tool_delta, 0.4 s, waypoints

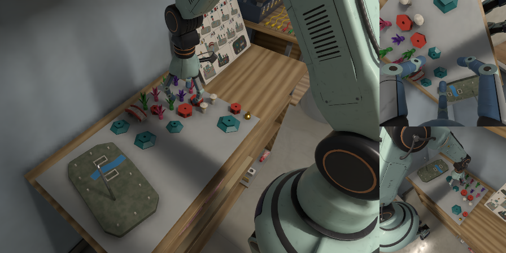R -16 554 627, 0 100 -1, -20 -1 -98, 68, tips 0 -46 146, 35 20 146, -35 20 146. Base. Camera 1516, 0 75 66, 100 0 0

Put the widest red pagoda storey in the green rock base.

R491401630502500483505t500501500i504502500m496502500 B500500500
